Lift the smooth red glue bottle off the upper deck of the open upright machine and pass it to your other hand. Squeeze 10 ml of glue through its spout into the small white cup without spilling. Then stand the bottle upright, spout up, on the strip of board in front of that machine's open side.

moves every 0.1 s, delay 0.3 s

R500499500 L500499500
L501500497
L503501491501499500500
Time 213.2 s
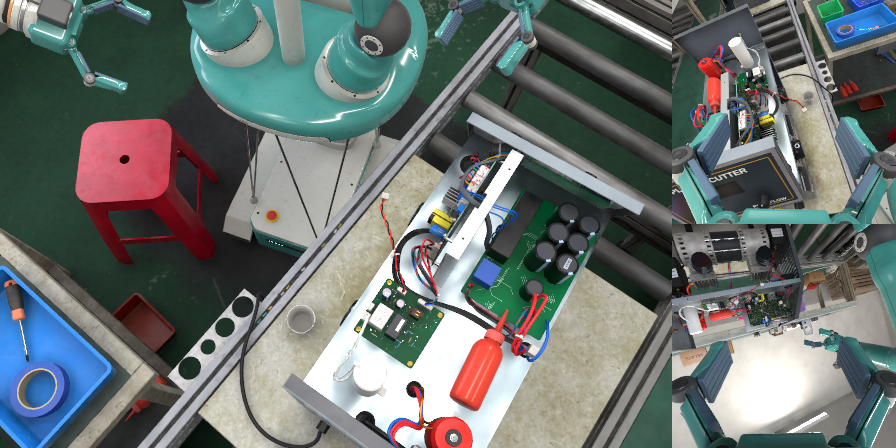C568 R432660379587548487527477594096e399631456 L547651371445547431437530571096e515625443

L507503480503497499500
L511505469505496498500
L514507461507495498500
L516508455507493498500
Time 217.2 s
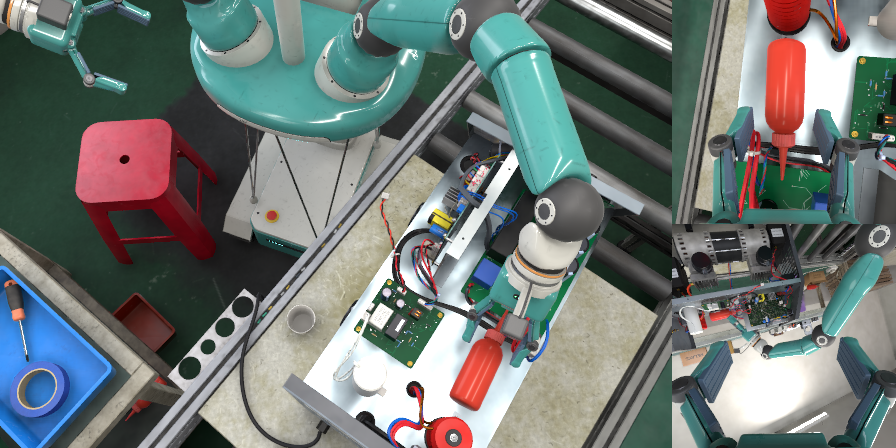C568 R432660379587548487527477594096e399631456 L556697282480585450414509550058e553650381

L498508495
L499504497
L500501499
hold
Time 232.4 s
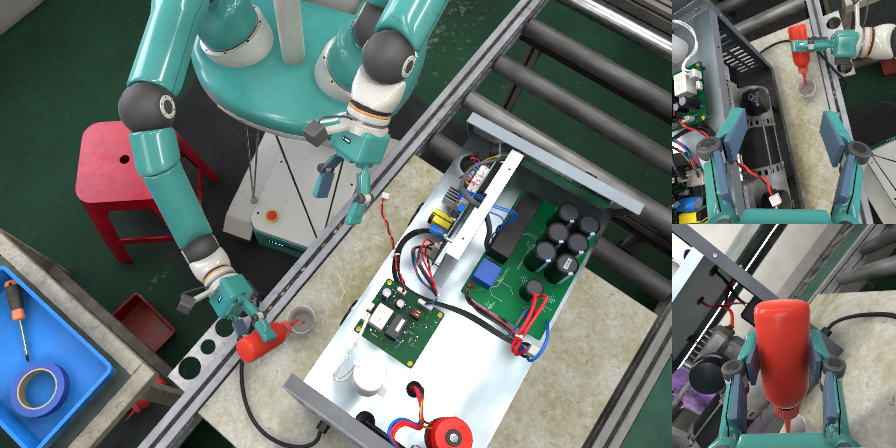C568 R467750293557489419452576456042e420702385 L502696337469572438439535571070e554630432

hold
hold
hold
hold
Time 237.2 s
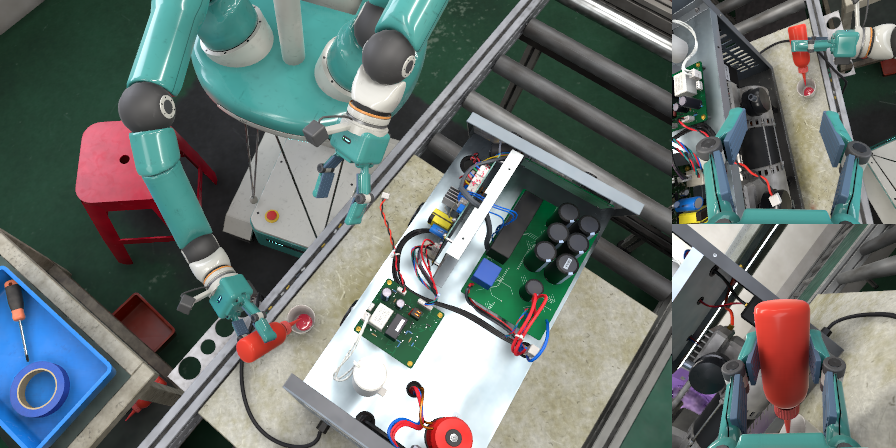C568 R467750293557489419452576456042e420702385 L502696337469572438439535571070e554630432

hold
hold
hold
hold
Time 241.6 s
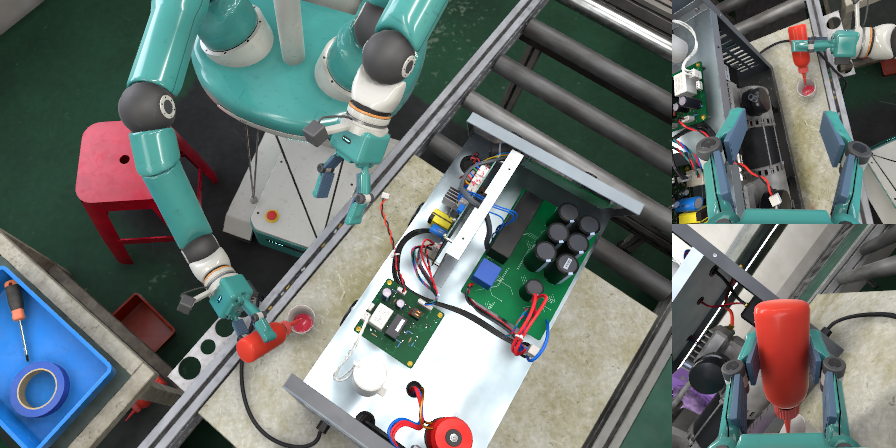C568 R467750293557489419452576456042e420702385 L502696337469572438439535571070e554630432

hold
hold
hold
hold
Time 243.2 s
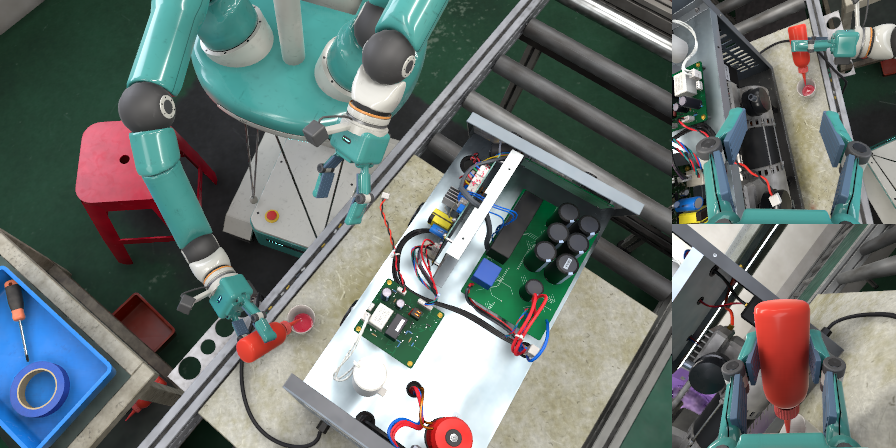C568 R467750293557489419452576456042e420702385 L502696337469572438439535571070e554630432

hold
hold
hold
hold
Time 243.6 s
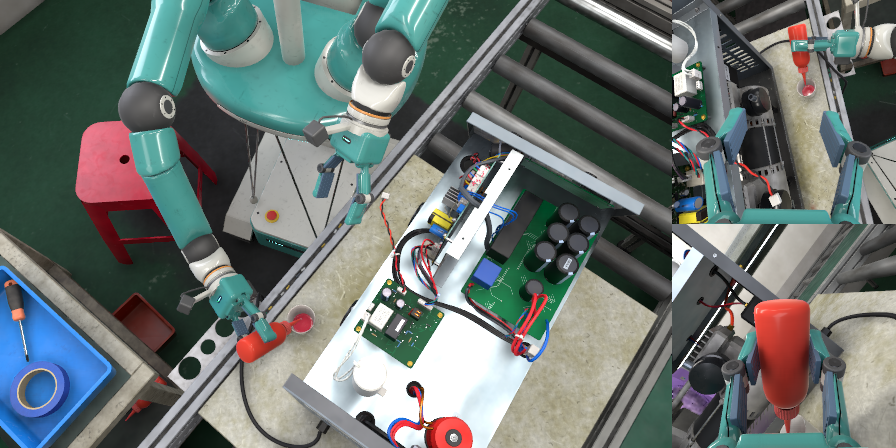C568 R467750293558489419452576456042e420702385 L502696337469572438439535571070e554630432

hold
hold
hold
hold
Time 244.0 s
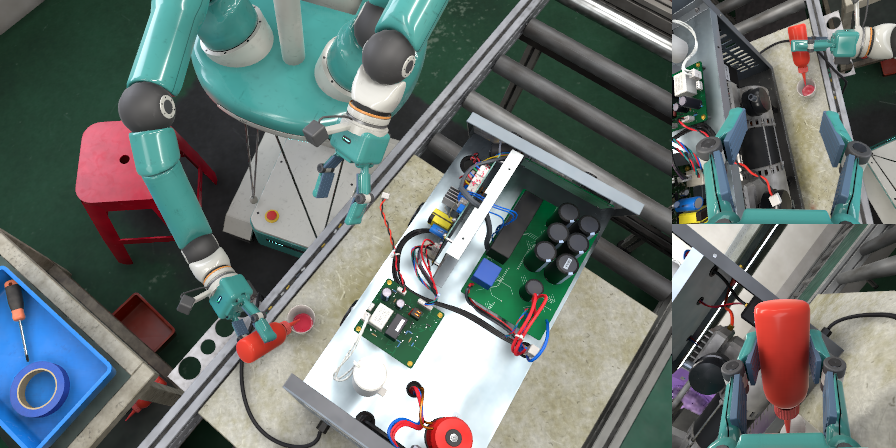C568 R467750293557489419452576456042e420702385 L502696337469572438439535571070e554630432

R500499501500500500490
hold
hold
hold
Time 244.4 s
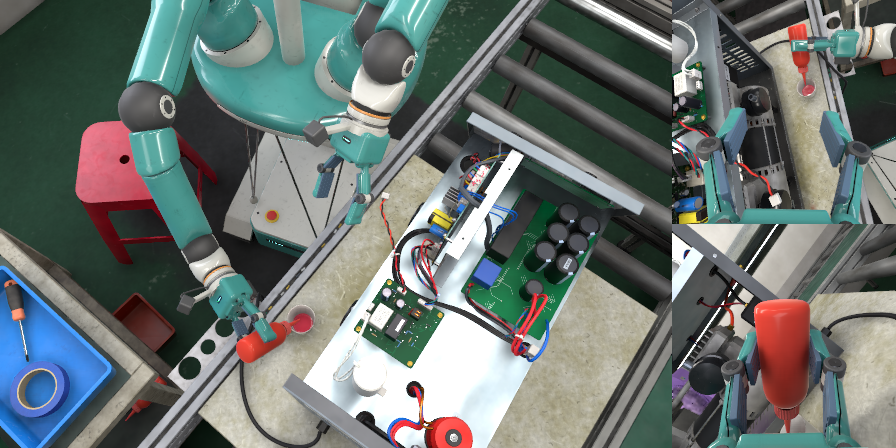C568 R467750293557489419452576456042e420702385 L502696337469572438439535571070e554630432

hold
hold
hold
hold
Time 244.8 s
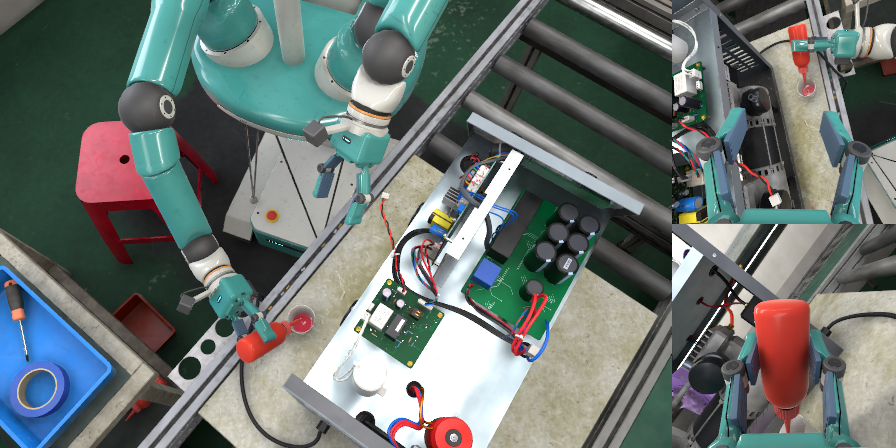C568 R467750293557489419452576456042e420702385 L502696337469572438439535571070e554630432

hold
hold
hold
hold
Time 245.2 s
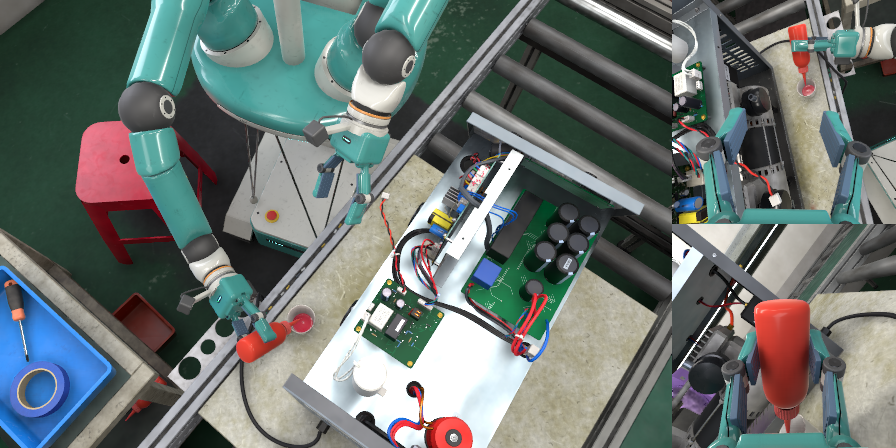C568 R467750293558489419452576456042e420702385 L502696337469572438439535571070e554630432

hold
hold
hold
hold
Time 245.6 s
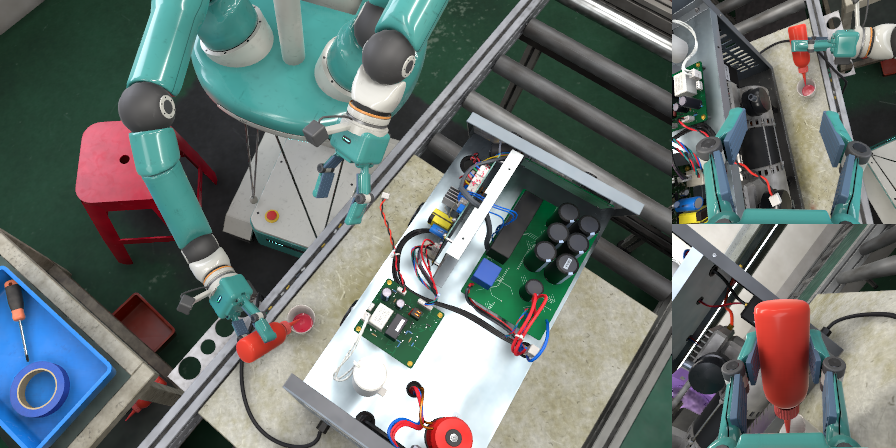C568 R467750293558489419452576456042e420702385 L502696337469572438439535571070e554630432

hold
hold
hold
hold
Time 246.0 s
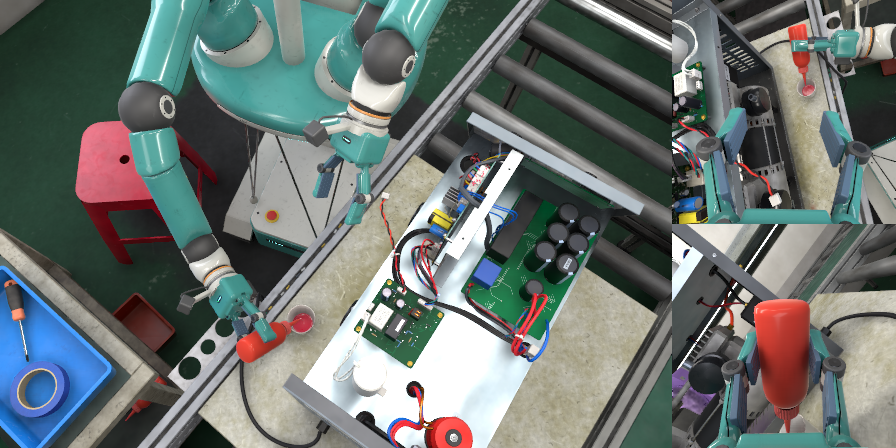C568 R467750293558489419452576456042e420702385 L502696337469572438439535571070e554630432

hold
hold
hold
hold
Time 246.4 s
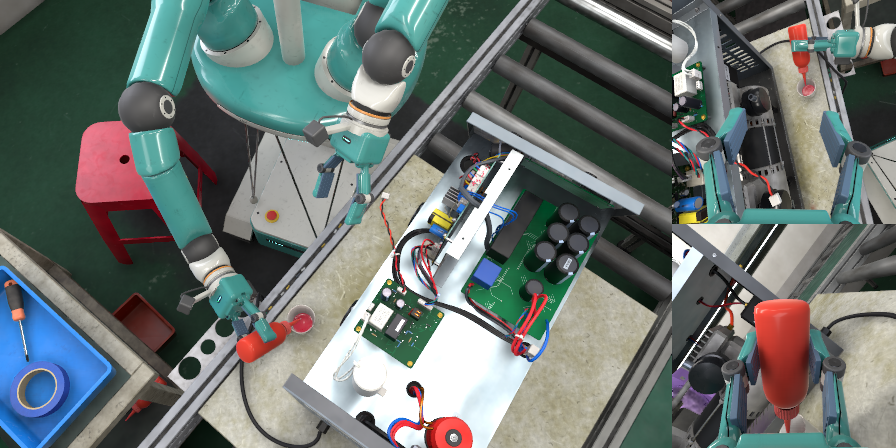C568 R467750293557489419452576456042e420702385 L502696337469572438439535571070e554630432

hold
hold
hold
hold
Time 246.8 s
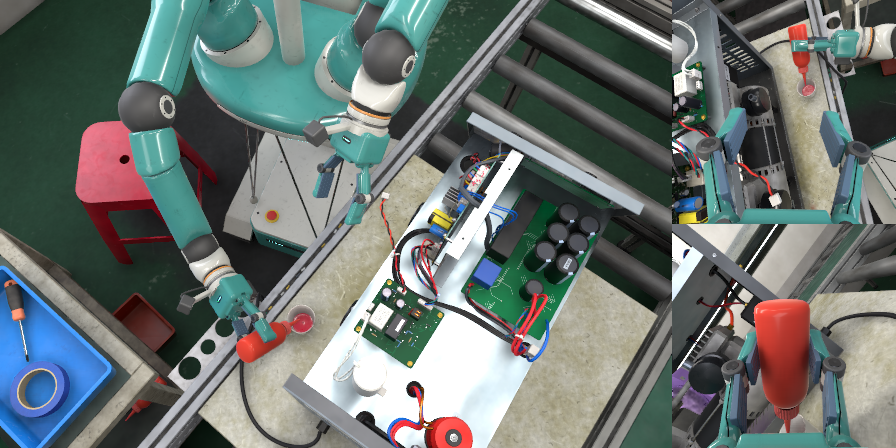C568 R467750293557489419452576456042e420702385 L502696337469572438439535571070e554630432

hold
hold
hold
hold
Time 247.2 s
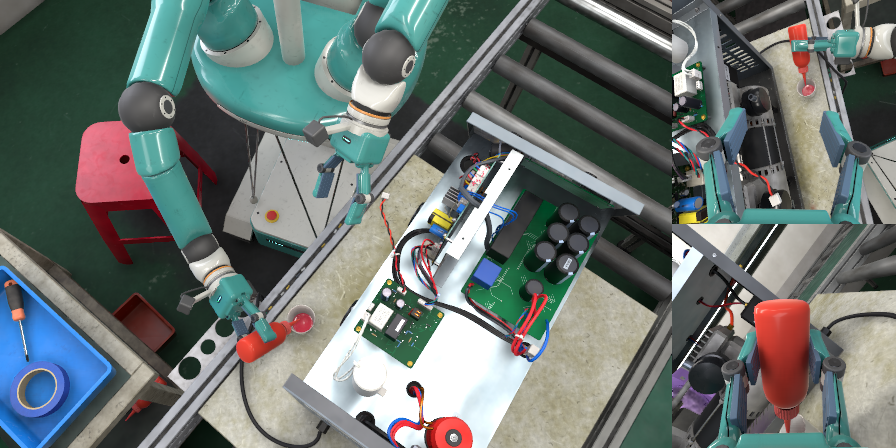C568 R467750293558489419452576456042e420702385 L502696337469572438439535571070e554630432

hold
hold
hold
hold
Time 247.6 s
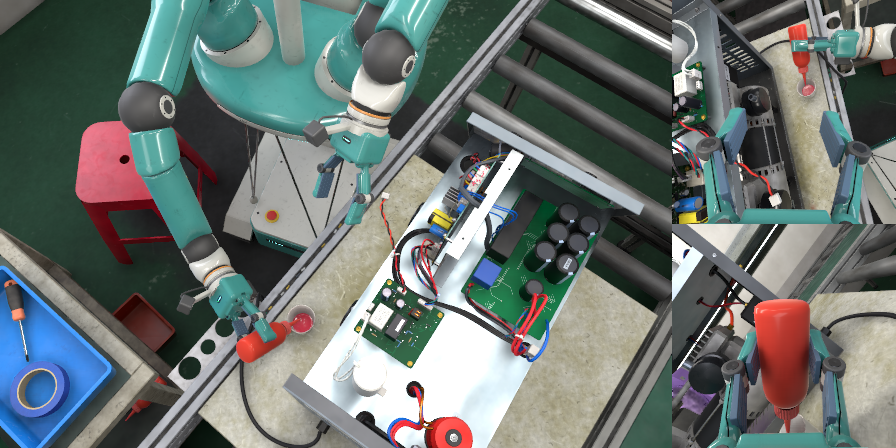C568 R467750293558489419452576456042e420702385 L502696337469572438439535571070e554630432

hold
hold
hold
hold
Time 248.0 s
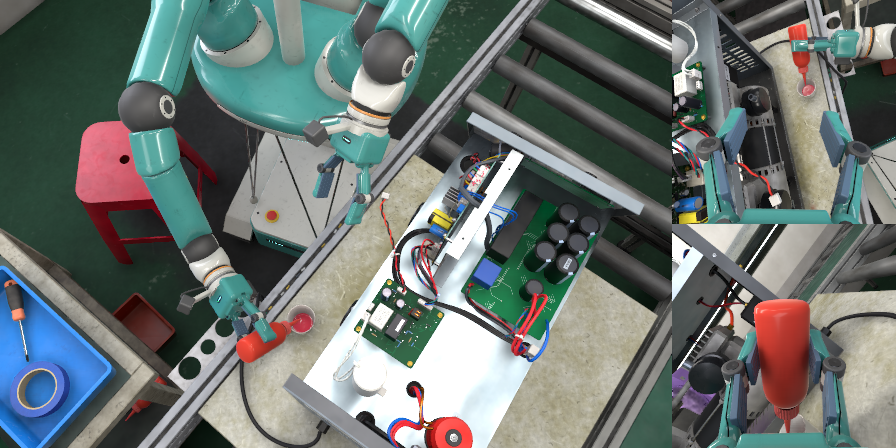C568 R467750293558489419452576456042e420702385 L502696337469572438439535571070e554630432

hold
hold
hold
hold
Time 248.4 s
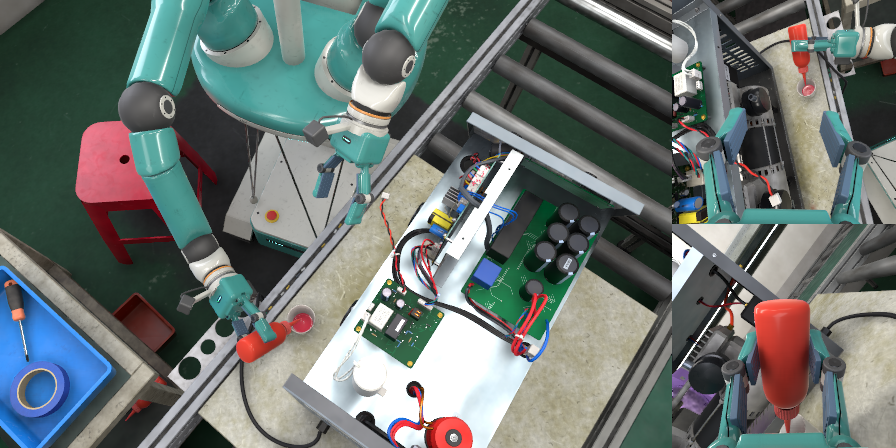C568 R467750293558489419452576456042e420702385 L502696337469572438439535571070e554630432

hold
hold
hold
hold
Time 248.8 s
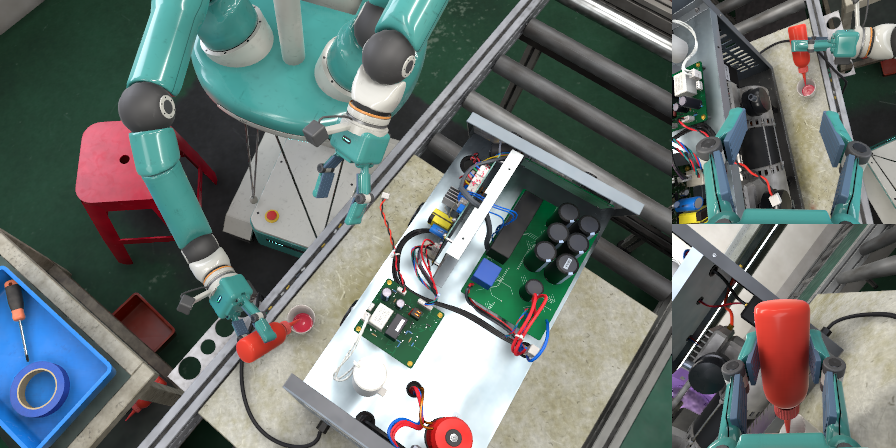C568 R467750293558489419452576456042e420702385 L502696337469572438439535571070e554630432

hold
hold
hold
hold
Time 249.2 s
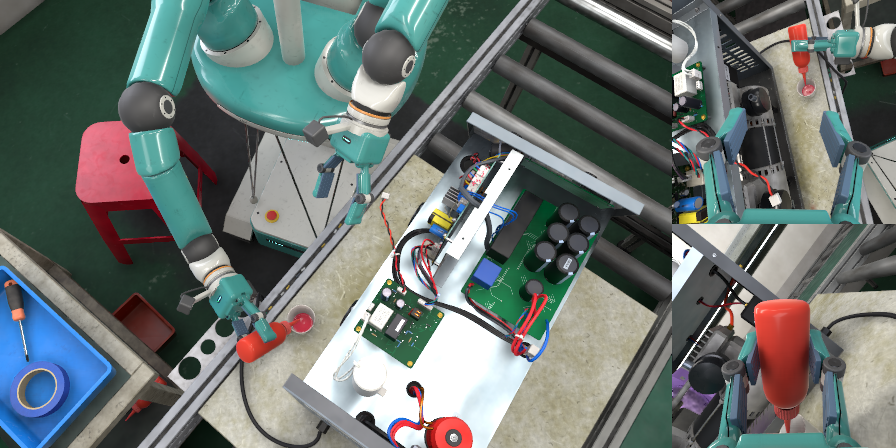C568 R467750293558489419452576456042e420702385 L502696337469572438439535571070e554630432

hold
hold
hold
hold
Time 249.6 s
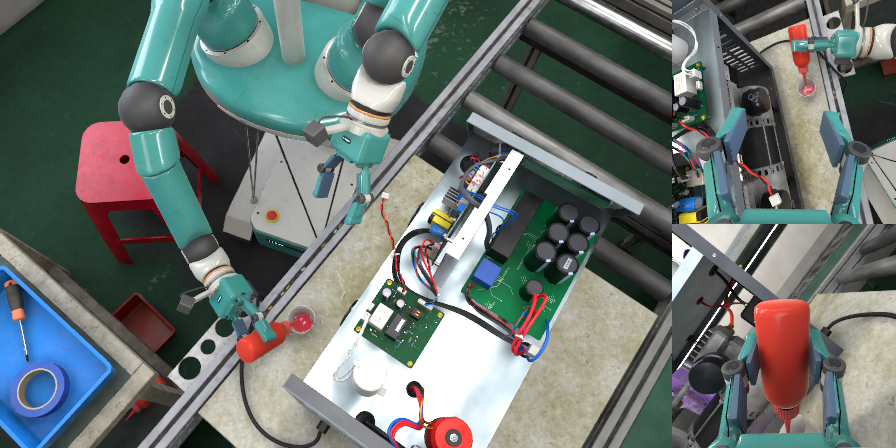C568 R467750293558489419452576456042e420702385 L502696337469572438439535571070e554630432

hold
hold
hold
R501498500500500500508
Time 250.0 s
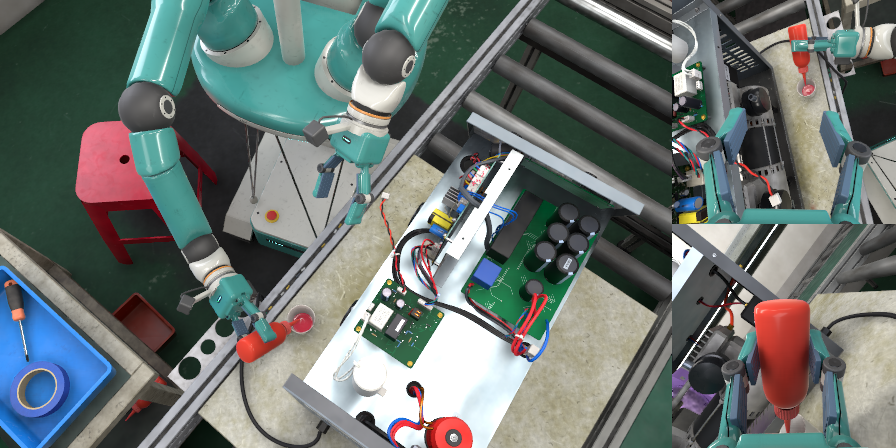C568 R467750293558489419452576456042e420702385 L502696337469572438439535571070e554630432

hold
hold
hold
hold
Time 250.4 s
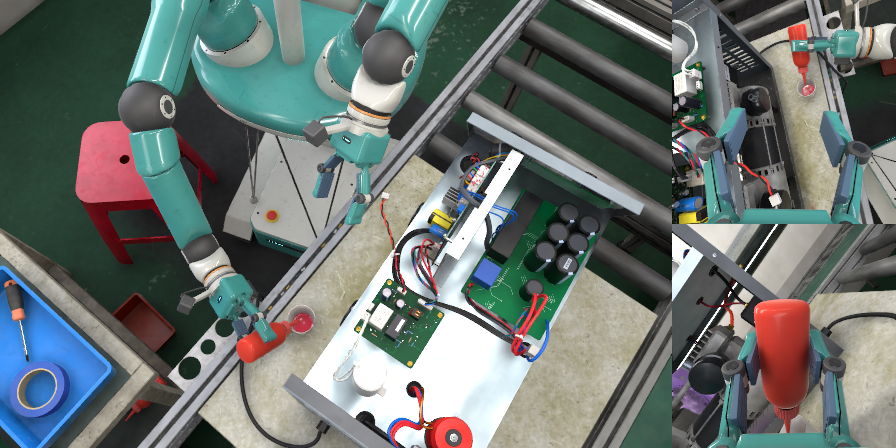C568 R468750293558489419452576456042e420702385 L502696337469572438439535571070e554630432

hold
hold
hold
hold
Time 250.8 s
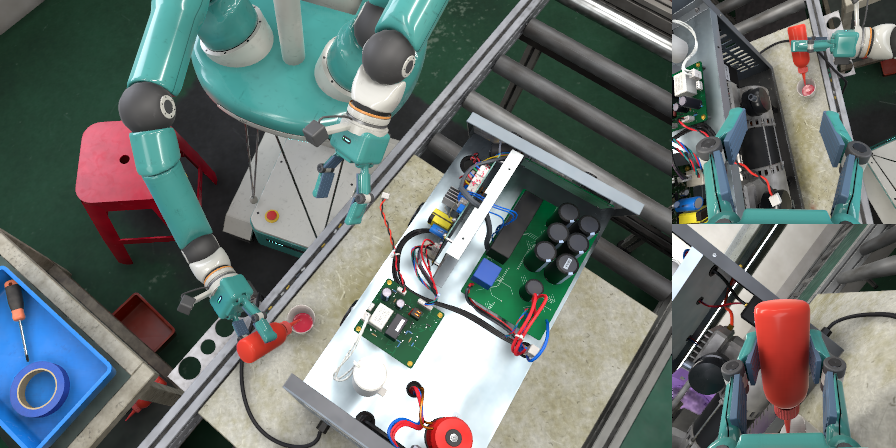C568 R468750293558489419452576456042e420702385 L502696337469572438439535571070e554630432

hold
hold
R499499500501500498500
R499500499503500496500
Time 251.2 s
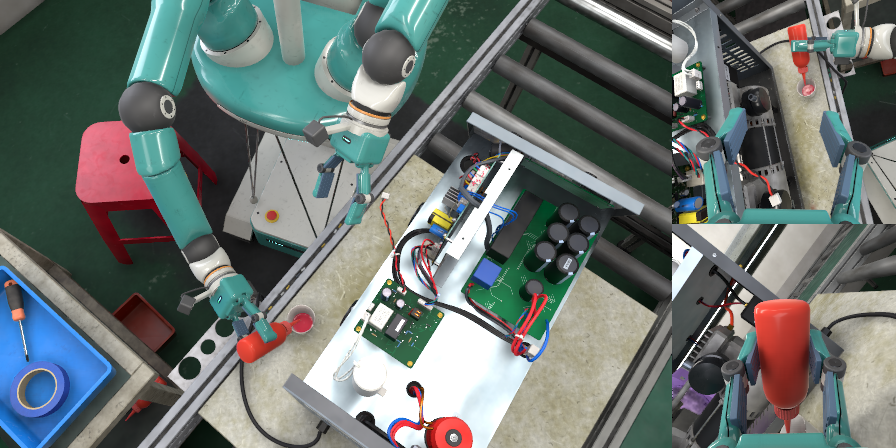C568 R468750293558489419452576456042e420702385 L502696337469572438439535571070e554630432

R498502498507499494500
R497503497510499491500
R496503495512499489500
R497504495514499488500
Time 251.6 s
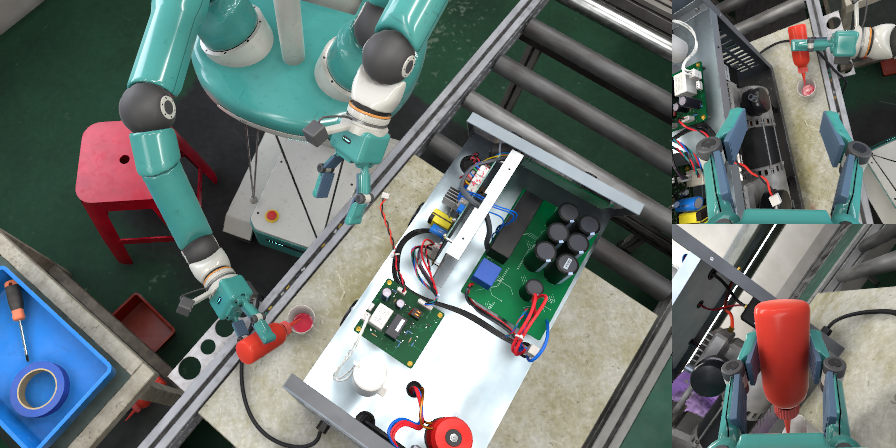C568 R467751292557489419456580459042e420703385 L502696337469572438439535571070e554630432

R497504495514499488500
R497503495513499488500
R497504496514499488500
R497504496514499488500
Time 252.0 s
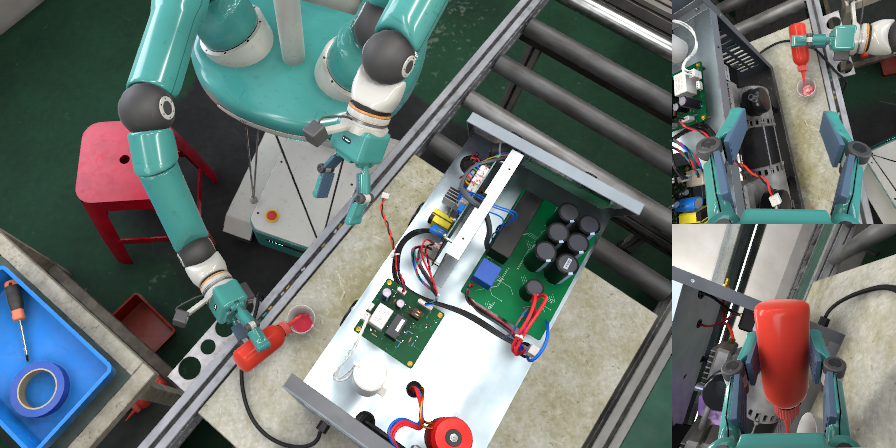C568 R465753289557496418473594477042e419703385 L502696337469572438439535571070e554630432

R500503500513499488500
R504503505513499488500
R510501511514498488500
R515500517514498488500
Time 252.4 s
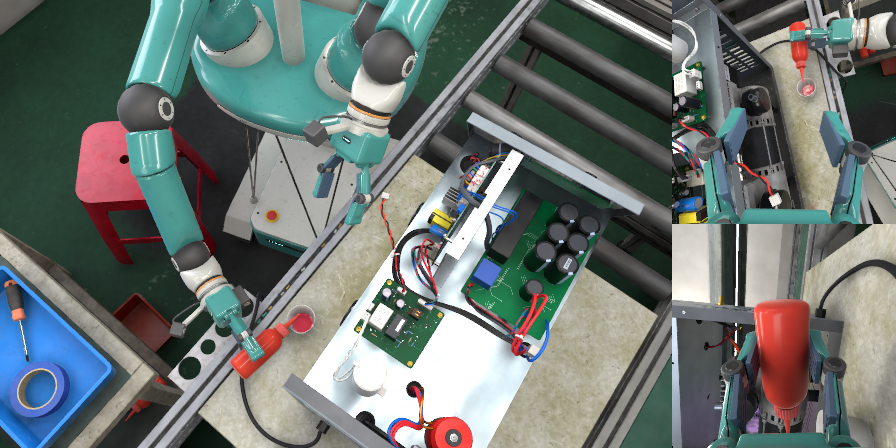C568 R464756288559502419489599495042e419704385 L502696337469572438439535571070e554630432

R518499520514499489500
R518499521513499489500
R518499521513498488500
R517498520514498488500
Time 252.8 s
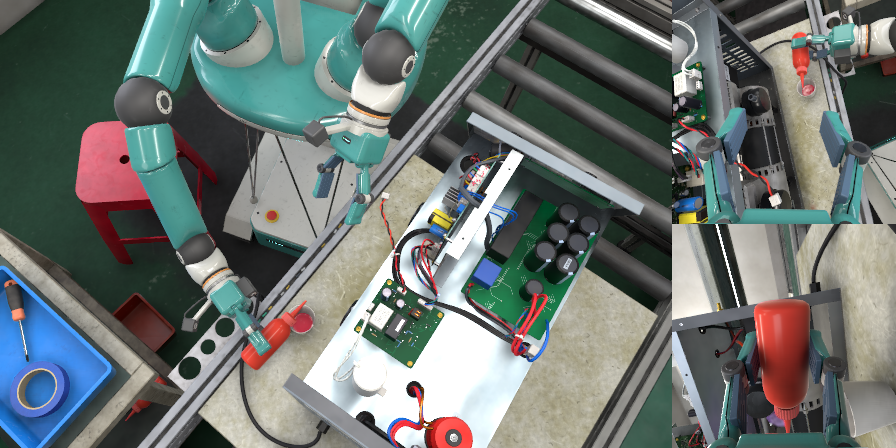C568 R469757293561508421508598516042e419700385 L502696336469572438439535571070e554630432

R516497518514499488500
R515496516513499488500
R512494514513498488500
R511493513514498488500
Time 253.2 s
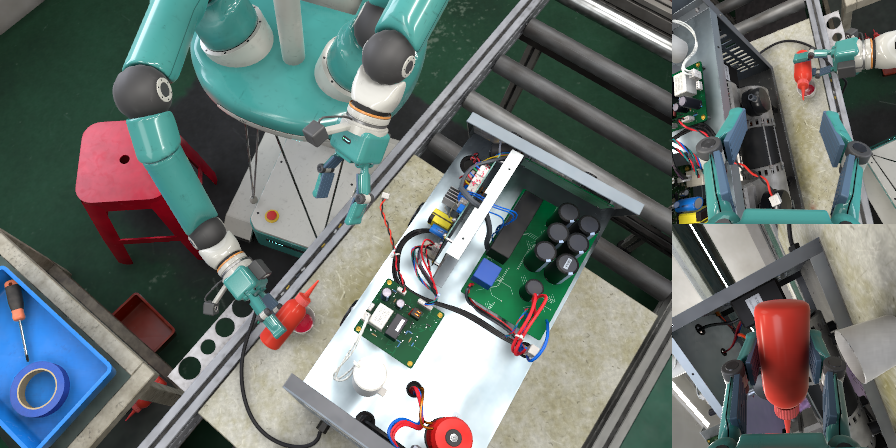C568 R477757302565513425524590537042e421693386 L502696336469572438439535571070e554630432

R511494513514499489500
R511493513513499489500
R511493513513498488500
R511494513513498488500
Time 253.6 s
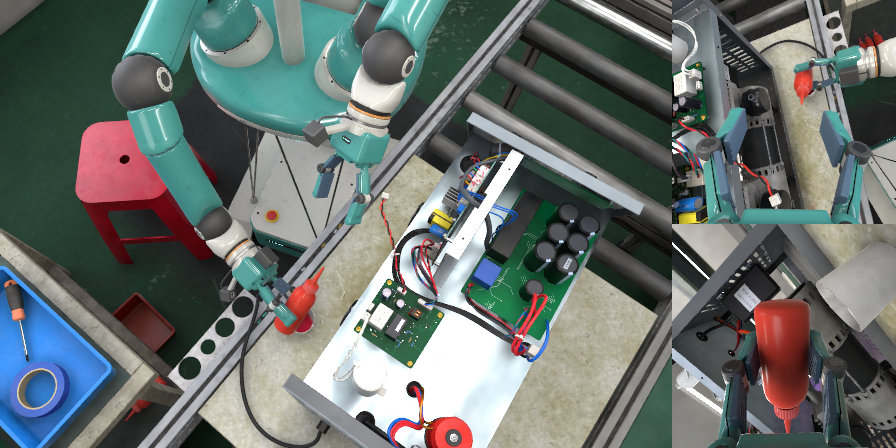C568 R482755308569517429539574555042e423687387 L502696336469572438439535571070e554630432

R513497515514499488500
R515501517514499488500
R515505519513499488500
R516510522513498488500
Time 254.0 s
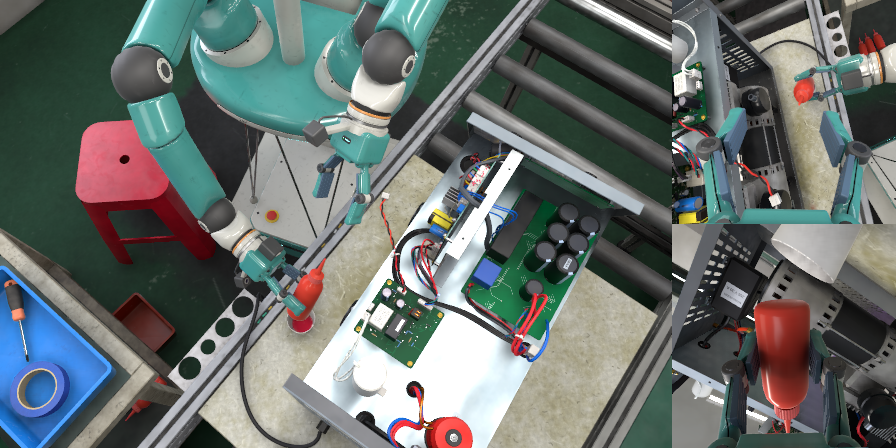C568 R487753314573518434549553570042e424683388 L502696337469572438439535571070e554630432

R518513523514498488500
R518513522514499488500
R517513521512499489500
R515513518510499491500
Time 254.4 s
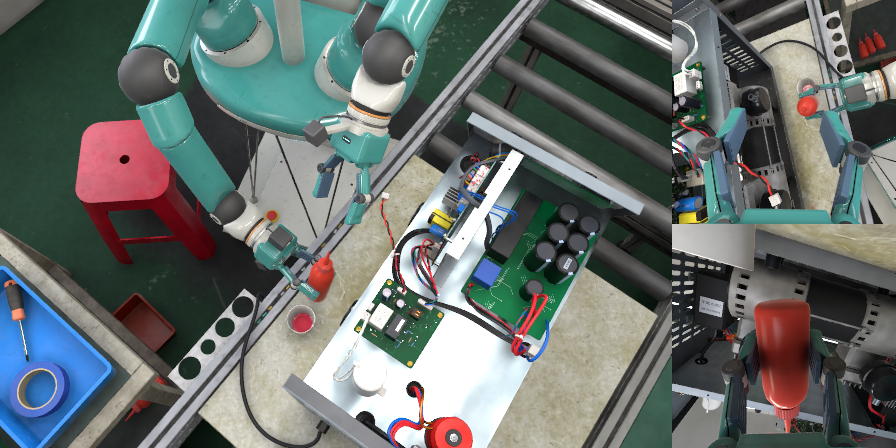C568 R494757323578518440555527579042e426684388 L502696337469572438439535571070e554630432

R512514511508499494500
R509514505504499496500
R506513501
R504512498
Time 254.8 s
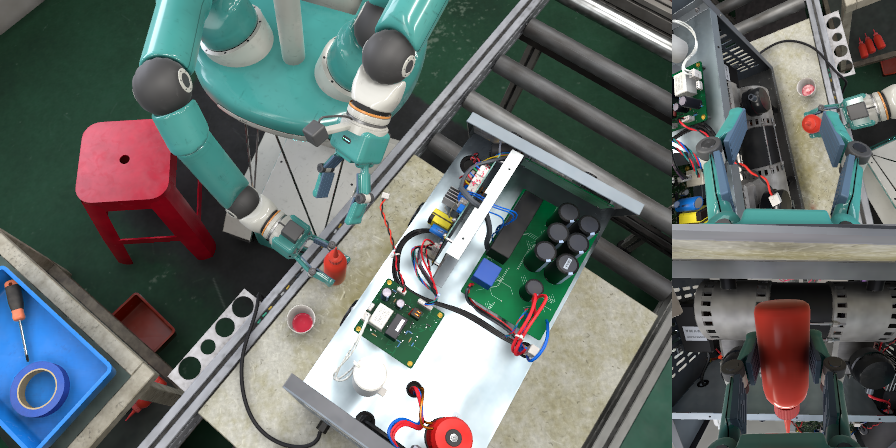C568 R502764332581516444556502583042e431690386 L502696337469572438439535571070e554630432

R503508498
R502505499
hold
R500499500501500500500
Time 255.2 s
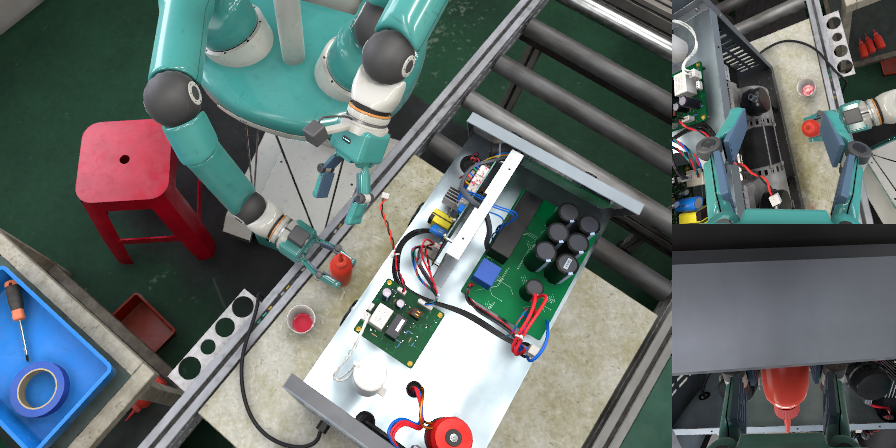C568 R504770331582515445556500583042e433696385 L502696337469572438439535571070e554630432

hold
hold
hold
R501500501
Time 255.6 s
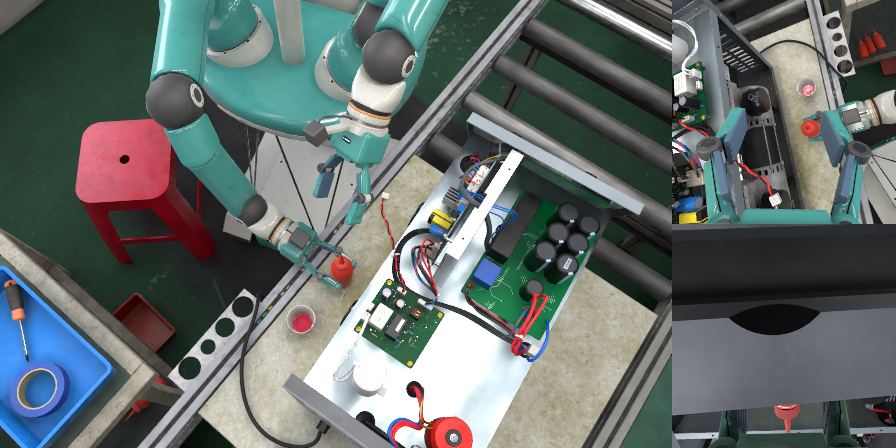C568 R504770331582515445556499583042e434697385 L502696337469572438439535571070e554630432

R501501501500500501500
R501502501
R500502501
R500502500
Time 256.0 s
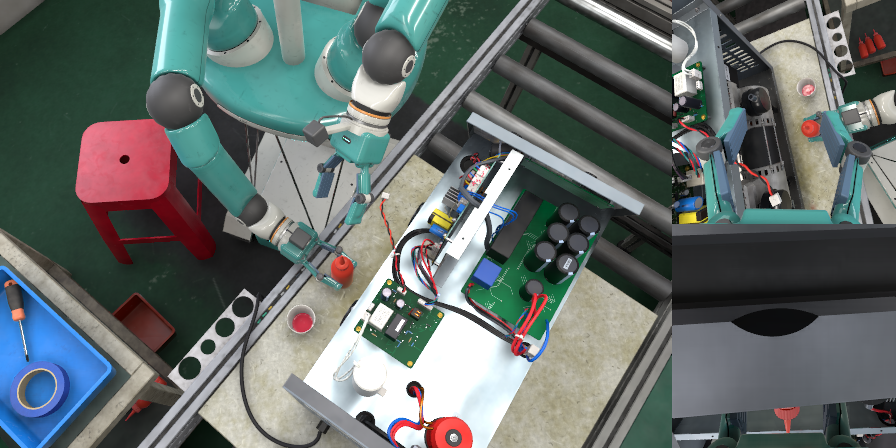C568 R505771331582516445556500583042e434697385 L502696337469572438439535571070e554630432

R500502500
R500503501
R500499500
hold
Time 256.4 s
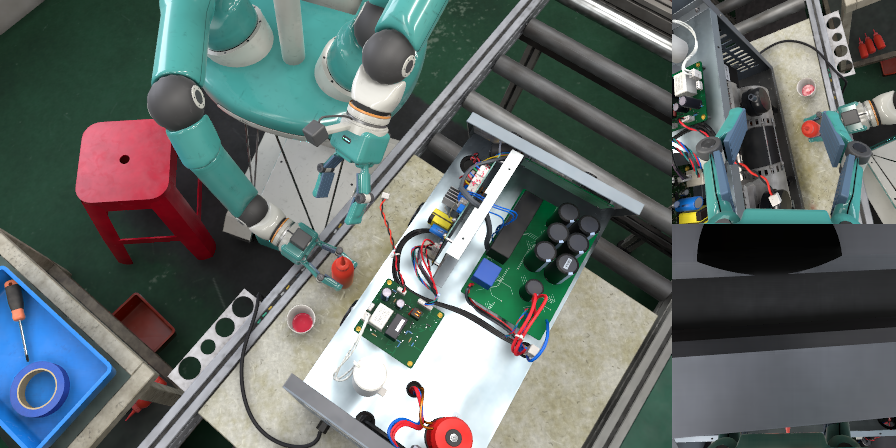C568 R505772331582516445556500583042e434698385 L502696337469572438439535571070e554630432

hold
hold
hold
hold
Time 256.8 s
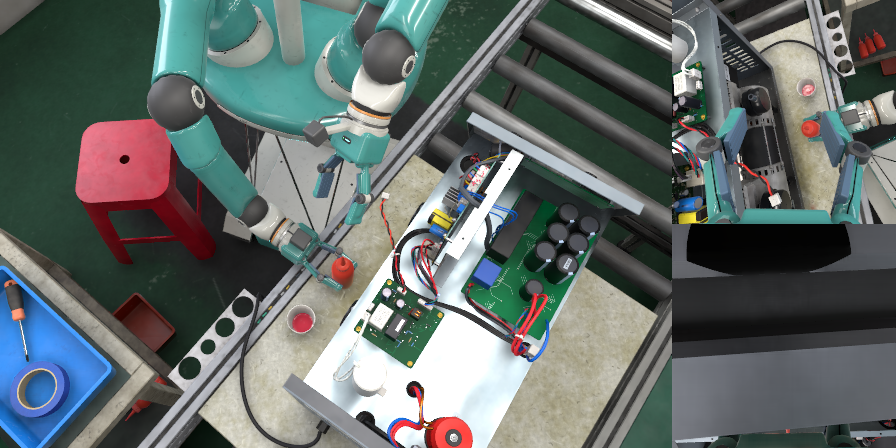C568 R505772331582516445556500583042e434698385 L502696337469572438439535571070e554630432

R500499501500500500526
hold
hold
hold
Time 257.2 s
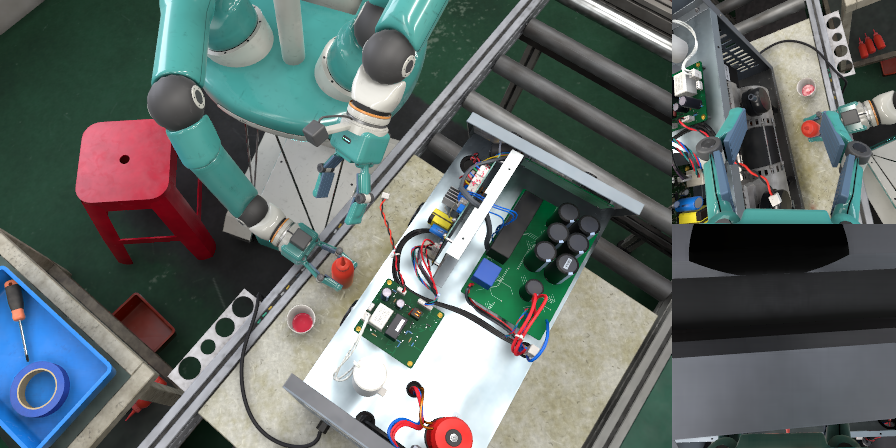C568 R505772331582516445556500583042e434698385 L502696337469572438439535571070e554630432

hold
hold
hold
hold
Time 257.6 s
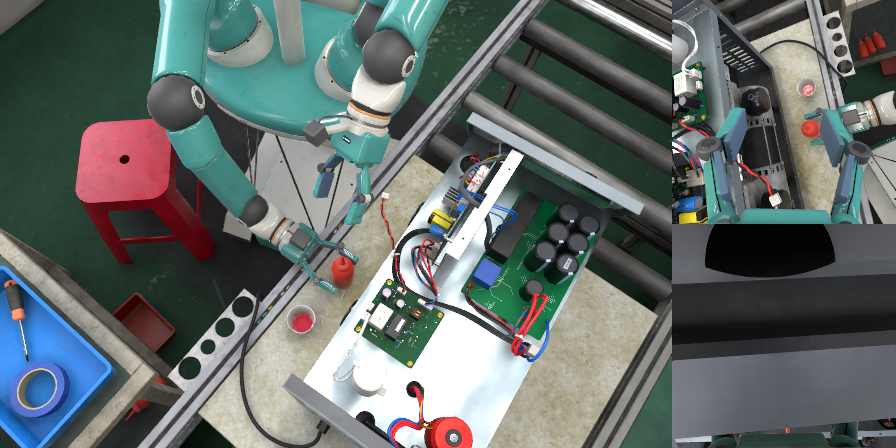C568 R505772331582516445556500583068e434698385 L502696337469572438439535571070e554630432

hold
R499498501
R496497503
R492496506
